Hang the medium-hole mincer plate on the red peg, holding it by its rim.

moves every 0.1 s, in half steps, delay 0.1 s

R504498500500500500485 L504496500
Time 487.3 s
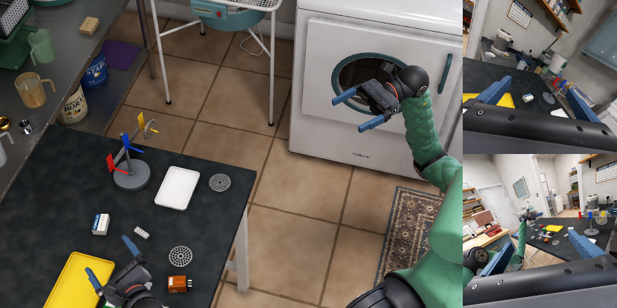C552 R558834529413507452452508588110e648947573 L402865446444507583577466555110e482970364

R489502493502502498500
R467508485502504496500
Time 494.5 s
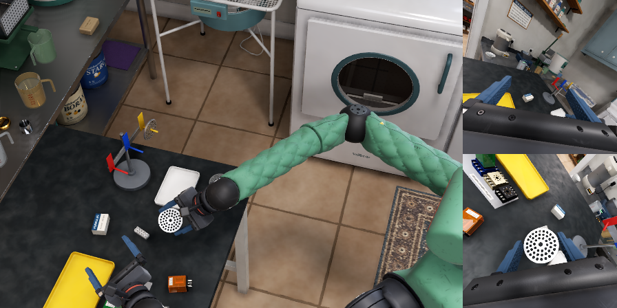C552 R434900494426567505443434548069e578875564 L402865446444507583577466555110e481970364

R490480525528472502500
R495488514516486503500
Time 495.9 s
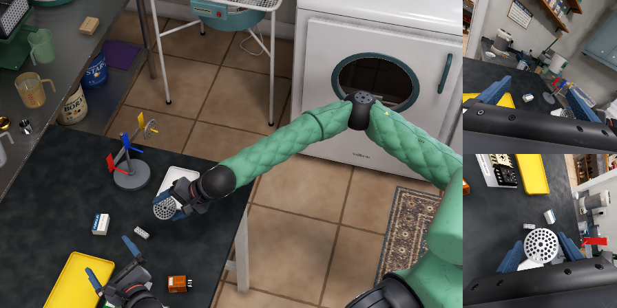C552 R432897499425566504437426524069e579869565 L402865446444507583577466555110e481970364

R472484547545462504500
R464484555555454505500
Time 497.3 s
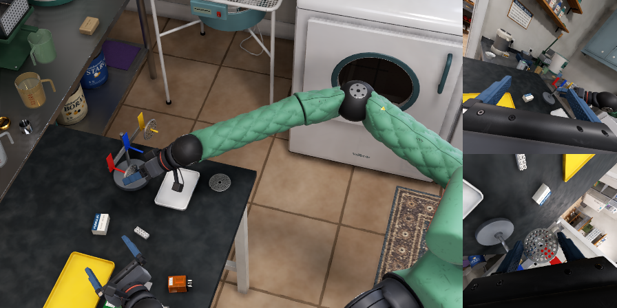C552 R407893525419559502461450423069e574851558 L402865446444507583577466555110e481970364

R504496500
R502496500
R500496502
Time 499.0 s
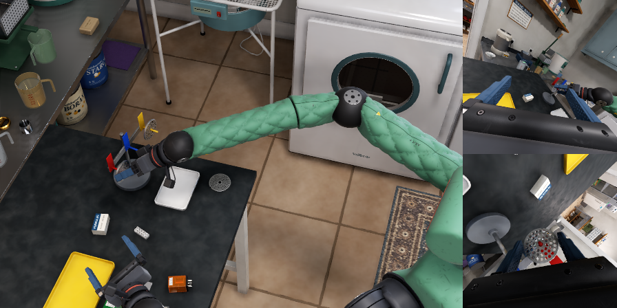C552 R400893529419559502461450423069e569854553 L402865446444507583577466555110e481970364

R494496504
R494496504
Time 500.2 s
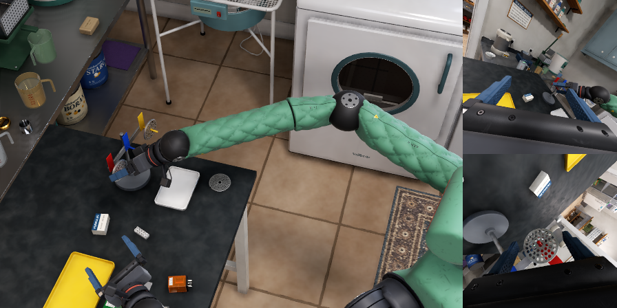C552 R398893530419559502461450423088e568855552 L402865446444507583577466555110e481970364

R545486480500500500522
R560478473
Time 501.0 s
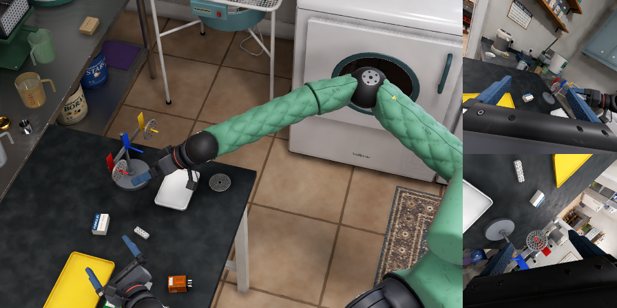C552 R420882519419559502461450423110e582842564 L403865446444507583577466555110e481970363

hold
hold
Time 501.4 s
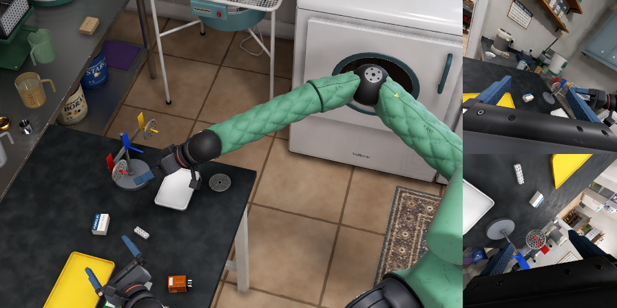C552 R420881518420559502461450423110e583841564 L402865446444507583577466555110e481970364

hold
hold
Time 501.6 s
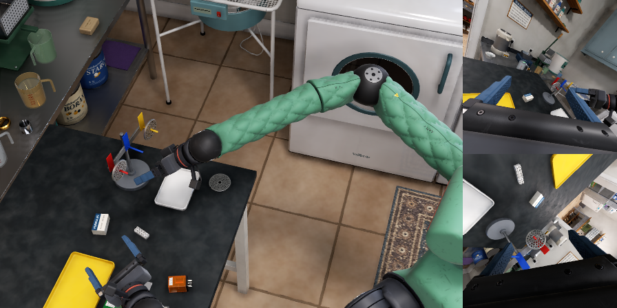C552 R420881519420559502461450423110e583841564 L403865446444507583577466555110e481970364

hold
hold
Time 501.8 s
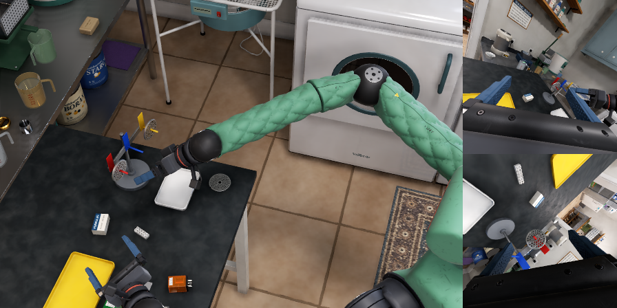C552 R420881519420559502461450423110e583841564 L403865446444507583577466555110e481970364

hold
hold
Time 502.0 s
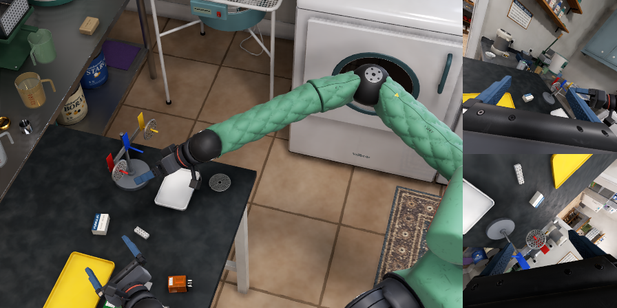C552 R420881519420559502461450423110e583841564 L402865446444507583577466555110e481970364

done
